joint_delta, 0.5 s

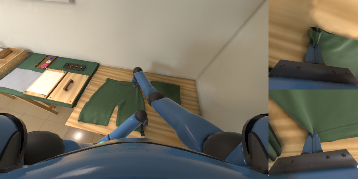R joints -19 43 39 -4 -75 28, 665 -33 838, 14 -2 -99, 14 99 -1, 5. L joints -53 -5 110 3 -102 46, 271 -58 836, -1 -8 -100, 13 99 -8, 4. Torso joints 711. Base. Head 0 57. Camera 99 0 1624, 54 0 -84, 0 -100 0

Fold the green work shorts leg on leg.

R497485542496482503495 L497493524481484498501 B500500500
